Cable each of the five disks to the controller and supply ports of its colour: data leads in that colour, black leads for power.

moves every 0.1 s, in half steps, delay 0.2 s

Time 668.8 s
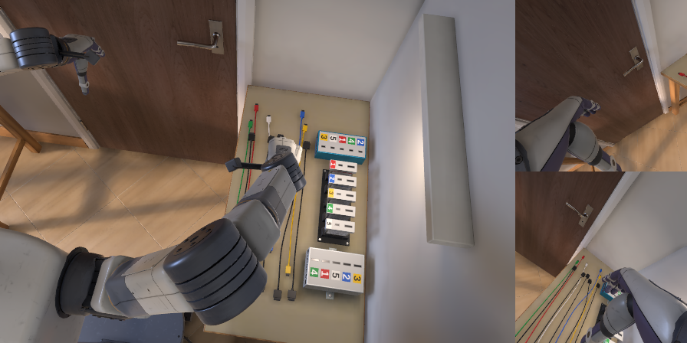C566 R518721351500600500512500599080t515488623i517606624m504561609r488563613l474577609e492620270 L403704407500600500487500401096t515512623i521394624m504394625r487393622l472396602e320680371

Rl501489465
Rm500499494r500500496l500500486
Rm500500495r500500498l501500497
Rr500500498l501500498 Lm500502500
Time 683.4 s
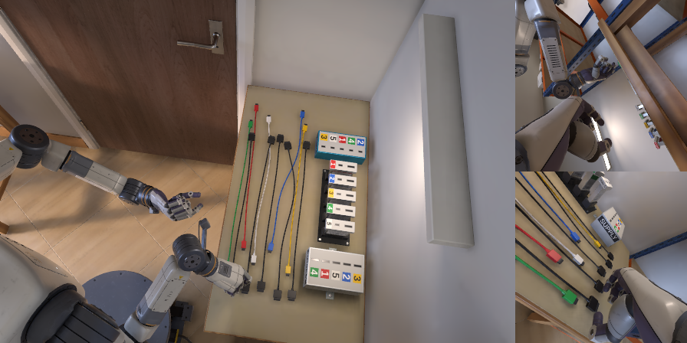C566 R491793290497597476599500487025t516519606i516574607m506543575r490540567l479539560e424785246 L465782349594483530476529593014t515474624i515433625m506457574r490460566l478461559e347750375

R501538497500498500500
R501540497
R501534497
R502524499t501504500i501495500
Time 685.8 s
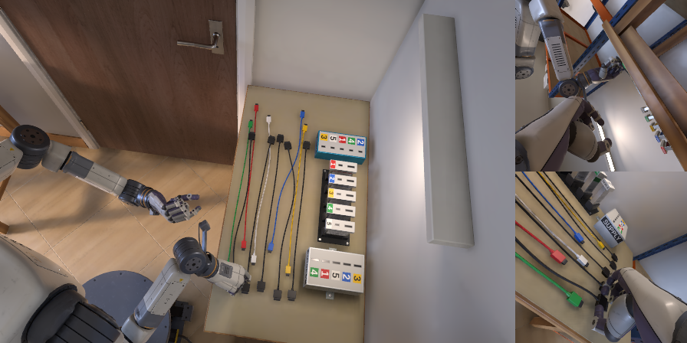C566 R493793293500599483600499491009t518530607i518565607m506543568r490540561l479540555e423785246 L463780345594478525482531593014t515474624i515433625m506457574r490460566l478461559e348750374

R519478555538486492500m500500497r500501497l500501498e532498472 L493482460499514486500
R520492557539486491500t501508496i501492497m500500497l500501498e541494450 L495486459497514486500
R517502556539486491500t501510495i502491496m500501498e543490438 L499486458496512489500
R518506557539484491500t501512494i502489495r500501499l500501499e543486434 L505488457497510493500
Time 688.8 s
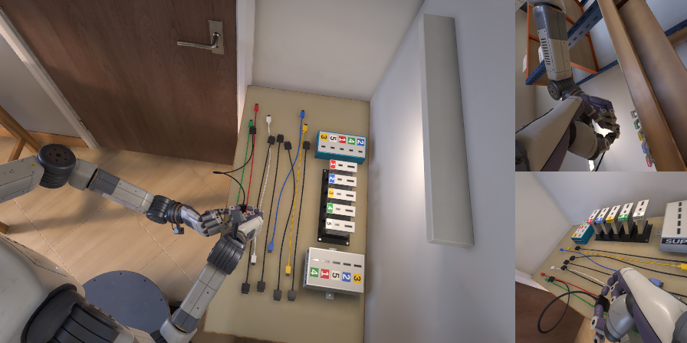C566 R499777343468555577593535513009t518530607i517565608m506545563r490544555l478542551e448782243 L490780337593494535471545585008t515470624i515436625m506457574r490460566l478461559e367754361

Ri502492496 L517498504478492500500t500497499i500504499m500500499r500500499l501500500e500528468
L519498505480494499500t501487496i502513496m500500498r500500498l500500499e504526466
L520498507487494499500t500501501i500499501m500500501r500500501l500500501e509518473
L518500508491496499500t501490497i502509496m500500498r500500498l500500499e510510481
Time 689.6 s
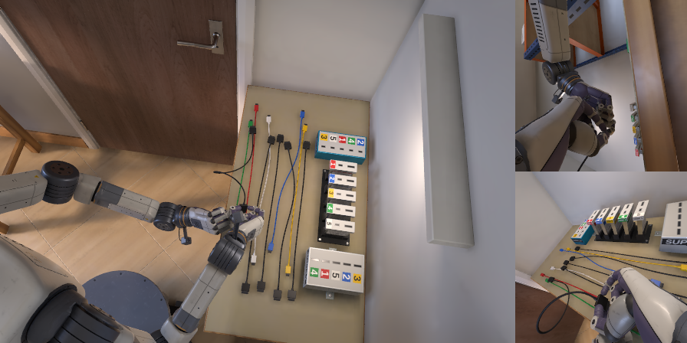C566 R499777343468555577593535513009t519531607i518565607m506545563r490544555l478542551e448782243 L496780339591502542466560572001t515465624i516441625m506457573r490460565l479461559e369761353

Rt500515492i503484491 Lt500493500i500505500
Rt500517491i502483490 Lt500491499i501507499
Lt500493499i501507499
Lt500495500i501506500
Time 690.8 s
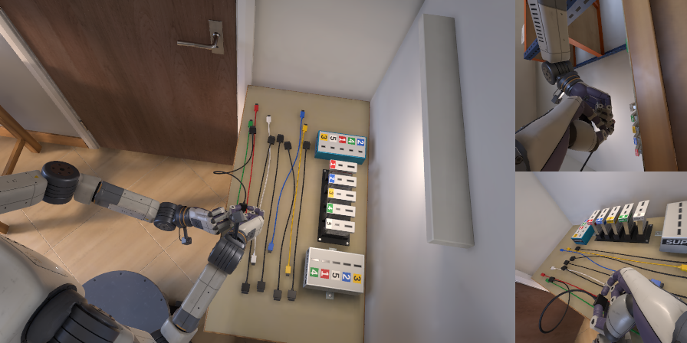C566 R499777343468555577593535514009t519531608i518565607m506545563r490544555l478542551e448782243 L496780338591502542466560572000t516456623i517449623m506456570r490460562l479460556e369761353

Lt500495499i500503499m500500504r499500504l500500504
Lt501490497i501508497m500500502r500500502l500500502
Lt500498499i500502499m500500502
Lt500502499i500498500m500500499l500500499
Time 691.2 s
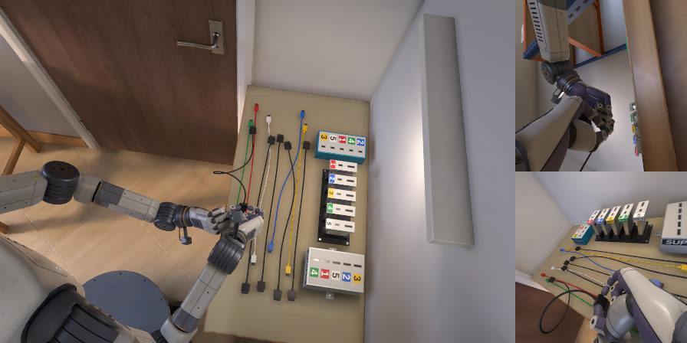C566 R499777343468555577593535514009t519531608i518565607m506545563r490544555l478542551e448782243 L496780339591502542465560572000t515458624i517448624m506457571r490461563l479461557e369761353

Lt501504500i500496500
Lt501505500i500495500
hold
Lt500503500
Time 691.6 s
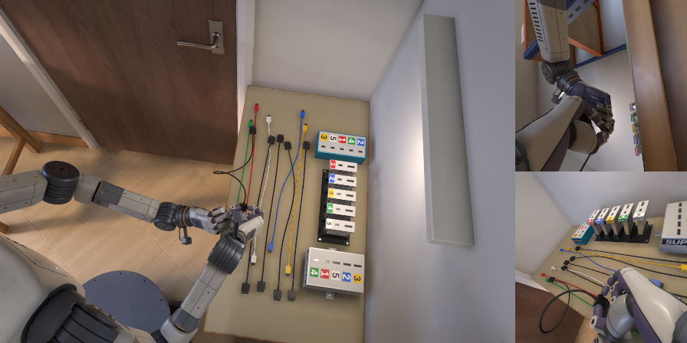C566 R499777343468555577593535513009t519530608i518565607m506545563r490544555l478542551e448782243 L496780339591502542466560572000t515462624i517445624m506456570r491461562l479461556e369761353

hold
L501498502
L497502497501498497500
L493506492502494495500
Rt499516491i503485492 L489508487505492490500
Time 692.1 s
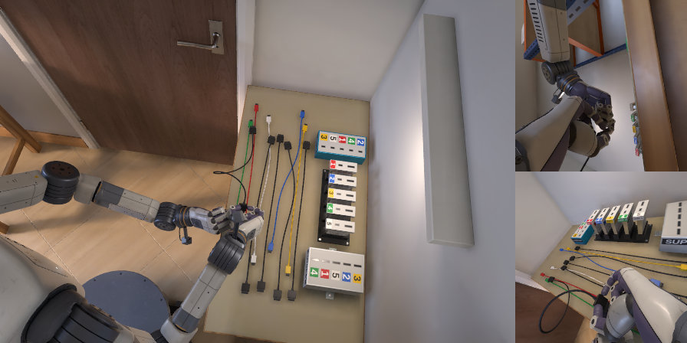C566 R499777343468555577592536513009t519530608i518564607m506545563r490544555l478542551e448782243 L495780339591501542466560572000t515464624i517443624m506456570r491460562l479461556e369761352

Rt498512494i502489495 L486506486506490487500t500501500i499499501m500500502r500500502l500500501
Rt499508495i501492496 L486504491508488486500t500502500i499498501l500500502
L486502492508488486500t500502501i499497501m500500502
Ri501492497 L490502495506490489500m500500502r499500502l500500502
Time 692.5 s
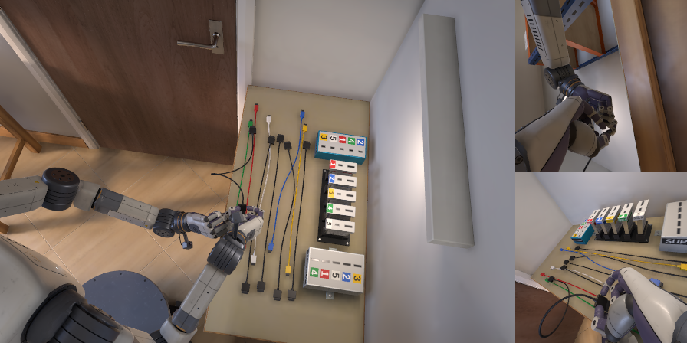C566 R499777343468555577593535513009t516530608i519564607m506545563r490544555l478542551e448782243 L493781336587492548466560572001t515465624i516441625m506457572r491460564l479461557e369764348

L492500497503494492500t500501501m500500502
L496500500502496495500t500501500
Lr500499501
hold
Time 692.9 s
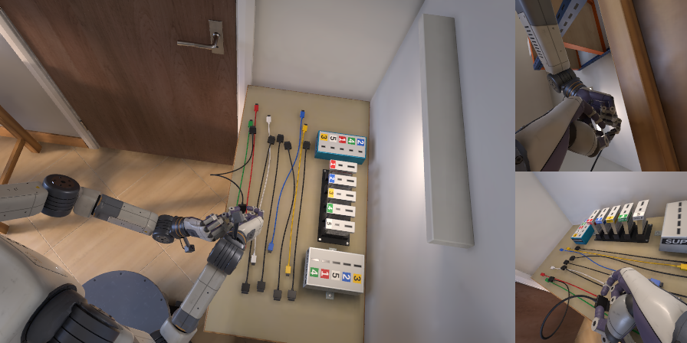C566 R499777343468555577593535513010t516530607i518564607m506545563r490544555l478542551e448782243 L491781336584485552466560572004t515467625i516439625m506457574r490460565l478461559e369766345

hold
hold
L504498500495500498500
L509498501491500493500
L514498503491500493500
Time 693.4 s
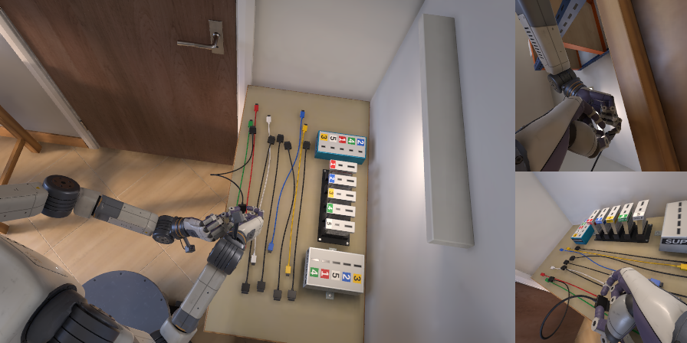C566 R499777343468555577593535513010t516530607i518564607m506545563r490544555l478542551e448782243 L491781336584485553466561572005t515468624i516439625m506457574r490460566l478461559e369766344

L517498506491500493500
L513496506e524488495
Rt502509496 Le518484508
Le514480518
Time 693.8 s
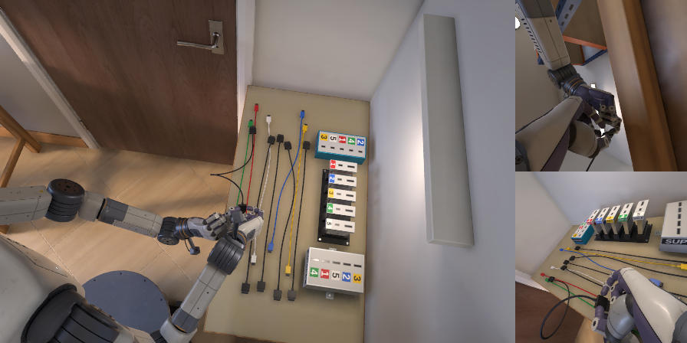C566 R499777343468555577593535513010t516530607i518564607m506545563r490544555l478542551e448782243 L494780337583484553469567568005t515468624i516439625m506457574r490460566l478461559e374765341

Le515478518
L503500503
L508498505
L510498505
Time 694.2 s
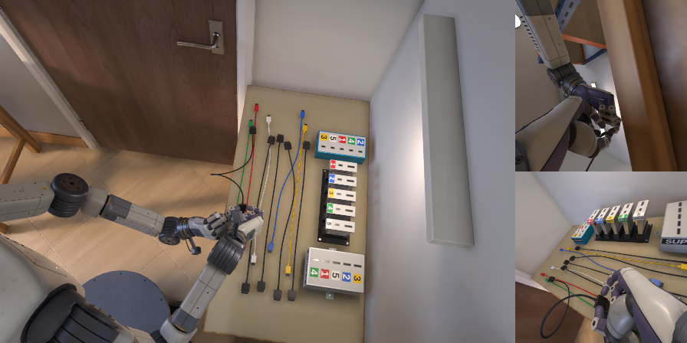C566 R499777343468555577593535513010t517530607i519564607m506545563r490544555l478542551e448782243 L494780337583484554469567568005t515468624i516439625m506457574r490460566l478461559e377761344

hold
hold
Lt500499500
Lt500495500i500504500
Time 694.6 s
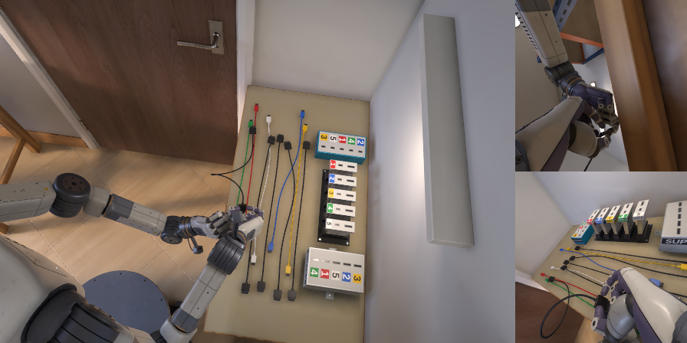C566 R499777343468555577593535513010t517530607i519564607m506545563r490544555l478542551e448782243 L496780338583484554469567568005t515467624i516439625m506457574r490460566l478461559e378760343

hold
Lt500495500i500504500
Lt500495500i501504500
Li501504500
Li501505500
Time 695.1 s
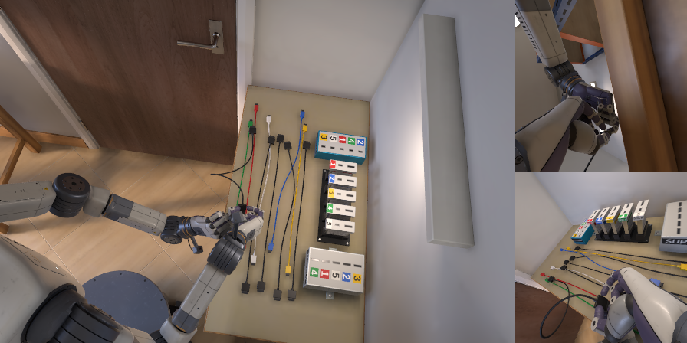C566 R499777343468555577593535513010t517530607i519564607m506545563r490544555l478542551e448782243 L496780338583484554469567568000t515462625i516444625m506457574r490460566l478461559e378760343

Rt502509496 Lt501493498i501506498
L501500502t502482492i503517492m500500497r500500497l501500498
Lt504471486i505526486
Lt504471485i505527485m500500497r500500497l501499497
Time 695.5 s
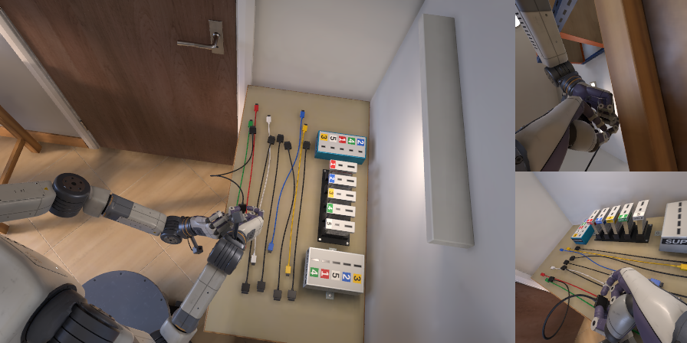C566 R499777343468555577593535513010t517530607i519564607m506545563r490544555l478542551e448782243 L495780338583484554469567568000t515460624i517447625m506456573r490460566l478461559e378760343

Ri501492495 Lt503477489i503521488m500500497r500500497
L501498502499498498500t503485494i502514494m500500497r500500497l501500498
Rt500511495i501490495 Lt504482492i503516492m500500497r500500497l500500498
Rt500513494i501489494 Lt505479490i504520490m500500497r500500497l500500498
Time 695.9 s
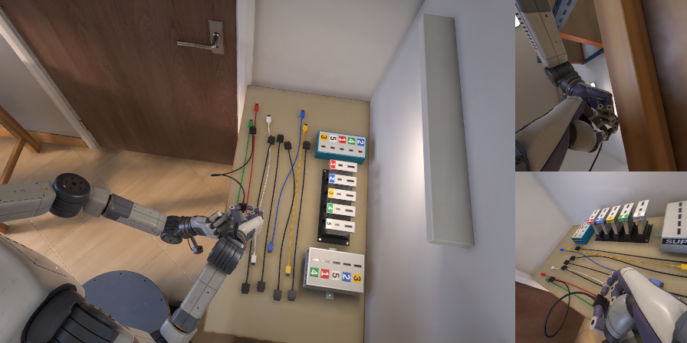C566 R499777343468555577593535514010t519530607i518564607m506545563r490544555l478542551e448782243 L496780338583484554469567568000t513457623i517449624m506456569r490460562l479460556e378760343

Rt500515493i502488494 L501498502500500500500t505476489i504523488m500500497l500500498
Rt501517491i503486492 Lt506474487i505525486m500500497r500499497l500499498
Rt501518491i503485492 Lm500500497l500499498
Lm500499498
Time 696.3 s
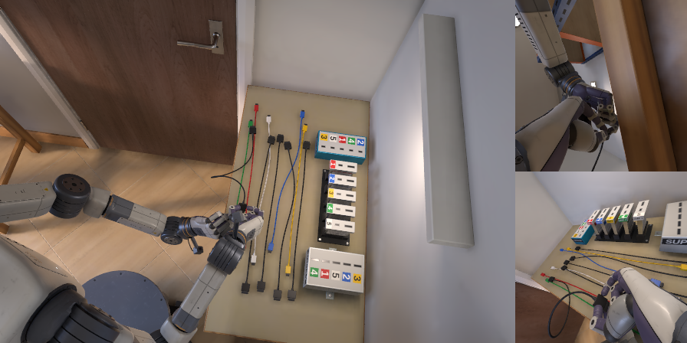C566 R499777343468555577593535514010t519530607i518564607m506545563r490544555l478542551e448782243 L495780338583484554469567567000t513456623i517449624m507456565r490460559l479460553e378761343

Lt504488496i502512495m500500502r500500502l501501502
Lt502503501i500497501m500501507r500501506l500501504
Lt502511501i498490501m500500506l500501503
Li498490501m500500506
